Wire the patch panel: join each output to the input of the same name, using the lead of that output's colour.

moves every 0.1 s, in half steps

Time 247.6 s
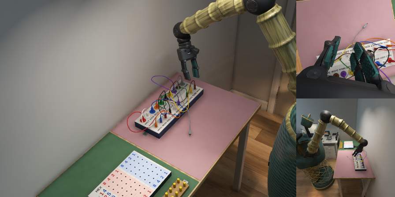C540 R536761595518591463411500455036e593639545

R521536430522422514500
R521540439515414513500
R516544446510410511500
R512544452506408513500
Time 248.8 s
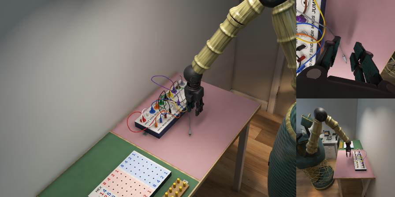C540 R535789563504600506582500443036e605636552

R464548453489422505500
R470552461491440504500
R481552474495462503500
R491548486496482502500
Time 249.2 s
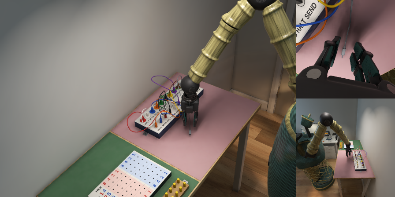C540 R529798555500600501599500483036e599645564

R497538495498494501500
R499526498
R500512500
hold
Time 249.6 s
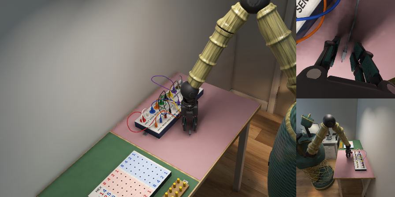C540 R529806554500600500599500489036e594648565

hold
hold
R502508499500498500484
R504518498500496500500
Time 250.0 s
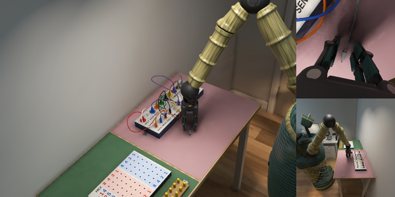C540 R529806554500600500599500489036e594648565

R502522499
R499518498
R501510497
hold
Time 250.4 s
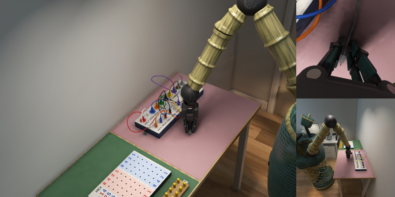C540 R529809554500600500600500490020e591649565

hold
R500506500500500500480
hold
hold
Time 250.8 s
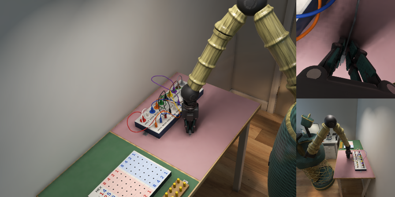C540 R529810554500600501600500490014e591650565

R499504498
hold
hold
R500492500
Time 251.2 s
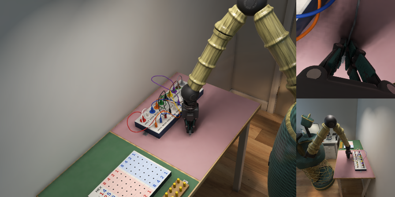C540 R529810554500600501600500490010e591650565

R500476500
R499454503506498499500
R499434507514496497500
R494424516527492496500
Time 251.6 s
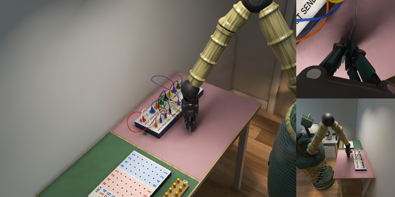C540 R529801555500600505600500492010e596644560

R494420529539488497500
R493426541550486498500e502452370
R493432550556484497500e496468386
R493440554560482500500e490478396
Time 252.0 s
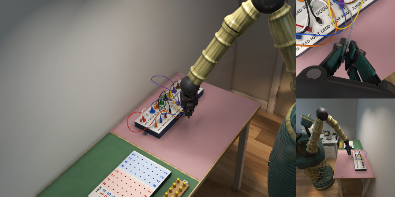C540 R527785563499593538600500502010e598634536

R495444554561482502500e486486407
R495446549560482504500e481494411
R497448548561482506500e470502397
R499454549562484508500e465510424
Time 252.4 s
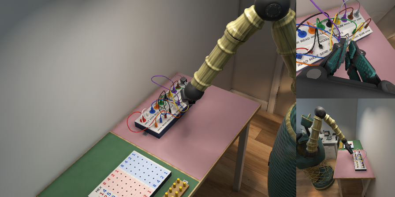C540 R526773574489568572599500515010e595632517

R502462546561484511500e462520472
R503482543559482511500e442534508
R505502538558482514500e414554520
R502528532554484516500e392578539
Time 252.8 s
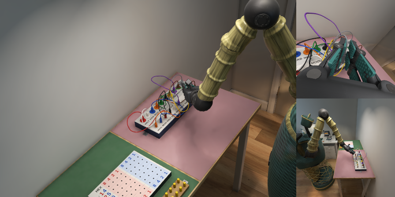C540 R527768584474531592596500527010e584638516

R501548529549486514500e375598536
R498556532537488511500e389600541
R494556534524492508500e420586570
R492548535511496504500e453564572
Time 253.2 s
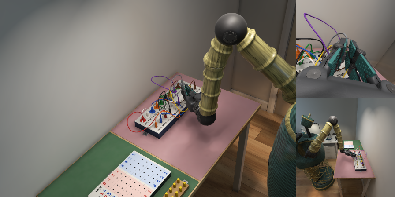C540 R526777589465504594594500535010e562658526

R491538537e471546545
R491526527e483528524
R494514514500500500500e489518514
R499508507e495508507
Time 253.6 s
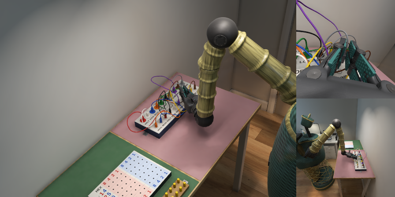C540 R524784596464501593593500536010e558664533

Re499504503
hold
R499498498
hold
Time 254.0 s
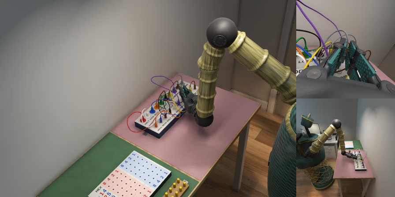C540 R524785596464501593593500536010e558665533

hold
R501512502
R501524502
R501526502
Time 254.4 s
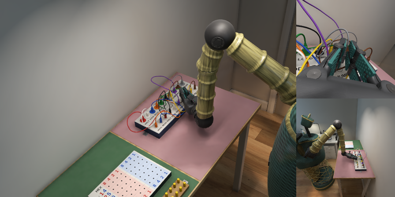C540 R524788597464501593593500536010e556667534

R502522499
R502520499e487520511
R502522499e486524511
R500524500e486522507
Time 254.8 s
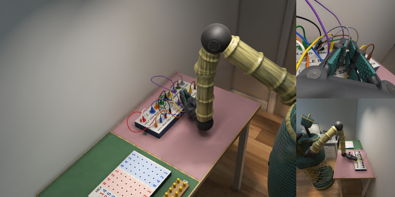C540 R524792597464501593593500536010e553671536

R500522500e487520506
R500516500e494514505
hold
R498514501
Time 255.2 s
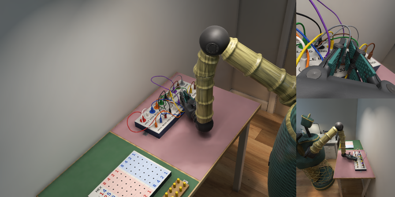C540 R524793596464499593593500536010e551674536

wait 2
R500510500
hold
R500512500
R500516500
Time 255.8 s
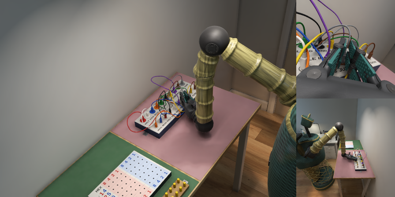C540 R524794596464499593593500536010e551674536

hold
hold
R500506500
R500500500496500497512
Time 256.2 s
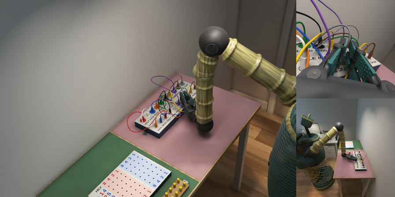C540 R524794596464500593593500536010e550674535

R500498500
hold
hold
R501498497
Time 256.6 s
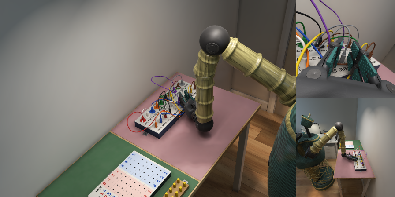C540 R524794597464501593593500536022e551673535

R502496490
R506488481498500501500
R514470469496500500500e527460487
R519448457492500497528e549434481
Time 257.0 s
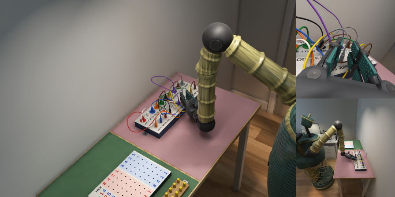C540 R526789592464503593593500536022e554669533

R524424453488500494500e578404473
R530408452484500494500e606386471
R533402457484500494500e626382477
R534402466484500494500e639390479
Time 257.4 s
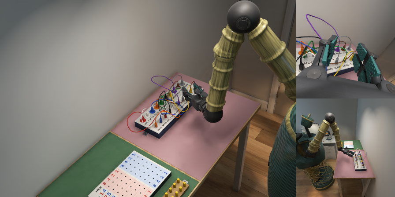C540 R533770582464515592593500536050e575647528

R533408471484500494500e646402480
R533410471484500494500e647414482
R526428476487500495500e624436485
R517450485492500497500e586462489
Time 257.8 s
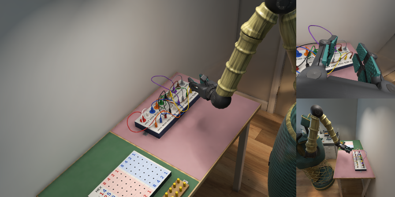C540 R540753577465526590593500536050e604629525

R505476493496500497500
R501490497
R500498500
hold
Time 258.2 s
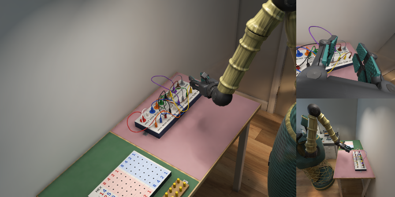C540 R540751576465527590593500536050e611626524

hold
hold
hold
hold
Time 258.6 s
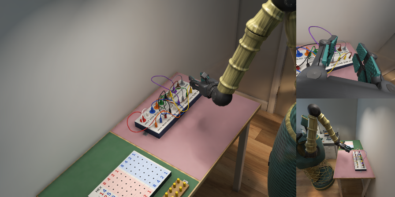C540 R540751576465527590593500536050e610626524

hold
hold
hold
hold
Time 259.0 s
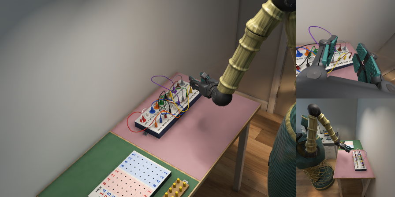C540 R540751576465527590593500536050e610626524

done
